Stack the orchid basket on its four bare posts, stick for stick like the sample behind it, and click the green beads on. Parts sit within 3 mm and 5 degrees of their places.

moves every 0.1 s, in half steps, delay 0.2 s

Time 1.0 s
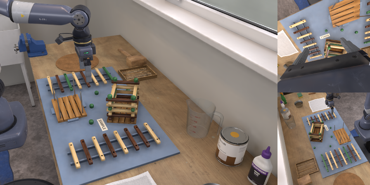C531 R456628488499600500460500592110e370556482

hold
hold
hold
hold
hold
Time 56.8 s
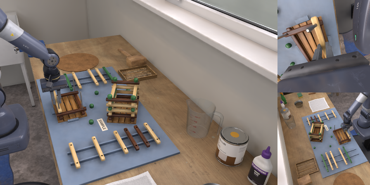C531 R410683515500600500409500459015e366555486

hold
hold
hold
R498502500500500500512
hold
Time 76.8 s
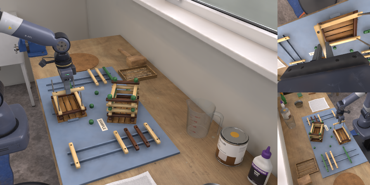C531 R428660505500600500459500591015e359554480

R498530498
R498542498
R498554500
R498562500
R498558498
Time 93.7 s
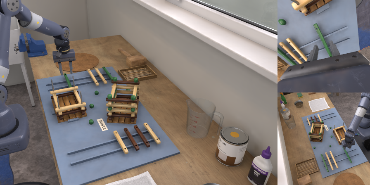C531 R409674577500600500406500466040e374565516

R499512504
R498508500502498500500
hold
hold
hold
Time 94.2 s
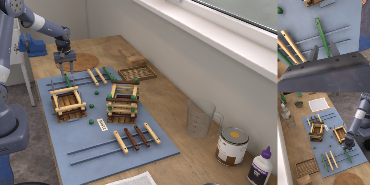C531 R409676579500600500409500459040e375566518

hold
R500512498
R500524498
R498540498
R498550500
R498550500
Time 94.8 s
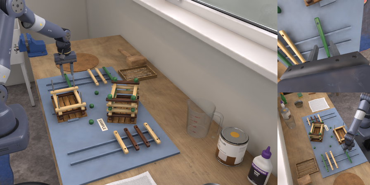C531 R409680579500600500409500459040e376567521

R498542498500498500487
R498526498
R498514498
R498508498
hold
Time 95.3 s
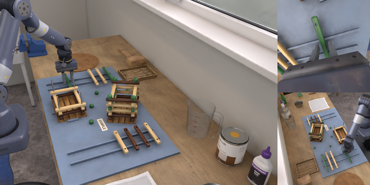C531 R409691579499600500409500458027e379571525

hold
R498500498500500498473
hold
R498500498500500500500
hold
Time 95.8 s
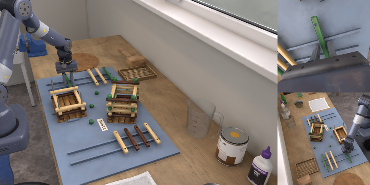C531 R409691579500600500409500459016e379571526

hold
hold
R498486498
R498470498
R499444496
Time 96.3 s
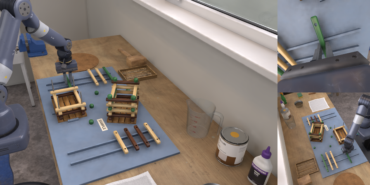C531 R409690579500600500409500459015e379571525

R498422489
R499410477
R501406466
R501414449
R502426433
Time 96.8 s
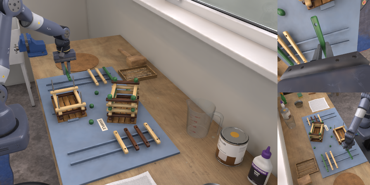C531 R410667574500600500409500459015e373563512

R504448415
R505468403
R506488397500502500500
R507498395
R505502395
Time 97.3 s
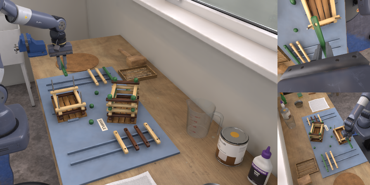C531 R411657549500600501409500459015e364556492

R504504397
R505504403
R507504411
R506504428
R502504443
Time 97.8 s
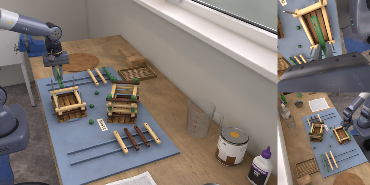C531 R413657526499600501409500459015e355554479

R500506461
R501504476498500500500
hold
R499502496
hold
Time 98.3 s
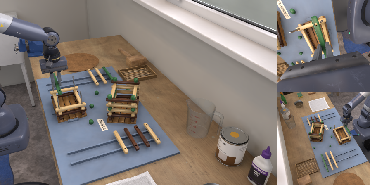C531 R413658517500600500409500459015e351554476

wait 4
R491502496
R485502493
R483504492
R487506495
R491508496
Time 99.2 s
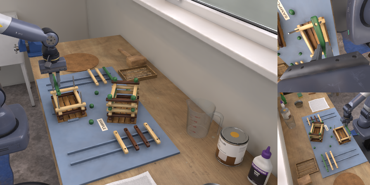C531 R411658516500600500409500459015e350554475

R497510497
R498514498
R498520500
R498528500
R498536500
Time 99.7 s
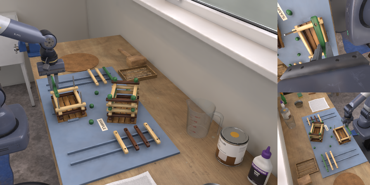C531 R410661515499600500409500459015e351554476

R498544498
R498550498
R498546498
R498536500
R498524500
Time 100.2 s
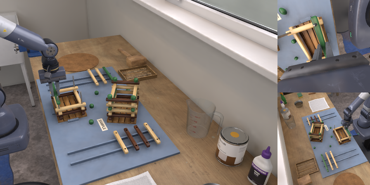C531 R410673515499600500409499459015e359554482

R498514500
R498508498
hold
hold
hold
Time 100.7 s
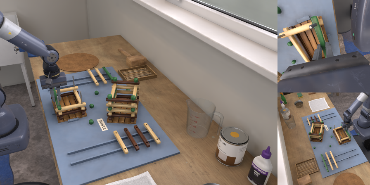C531 R410677515500600500409500459015e362554484

R498502500500500500512
hold
R498500498
hold
hold
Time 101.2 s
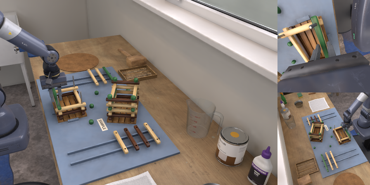C531 R410677515499600500409500459027e362554484

hold
R498488500500500500507
R500472502500500500513
R507450514
R518434531
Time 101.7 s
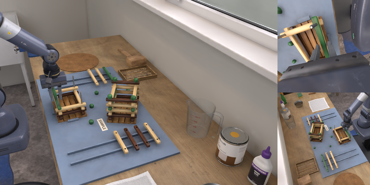C531 R410674516499600500409499459027e360554482

R529434553
R540444570
R546458580
R548470582
R551478587
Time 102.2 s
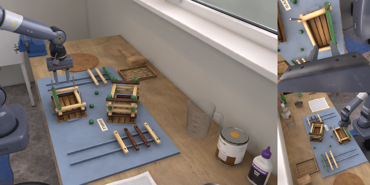C531 R421657533499600500409499459040e362554485

R553484587
R551490587
R552494589
R550500589
R551506587
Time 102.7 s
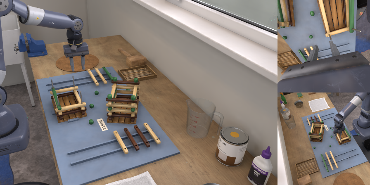C531 R435654555499600499409499459040e377560501

R553510587
R551514585
R551520585
R549524584
R549532584
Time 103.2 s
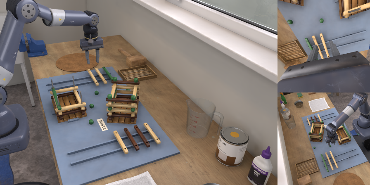C531 R451658582499600499409499460040e392573520

R548538580
R542548571
R533552556
R522550538502498498500
R512546521
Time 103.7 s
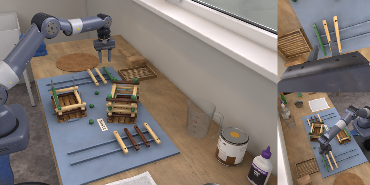C531 R463670601499600499409499459040e405597537

R505534507
R500522500
R498510498
hold
hold
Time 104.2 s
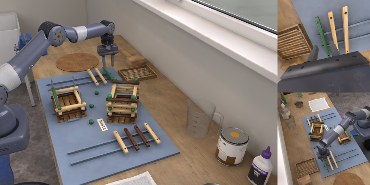C531 R464677603500600500409500459040e407603540

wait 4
R497498493
hold
R497500495
hold
hold
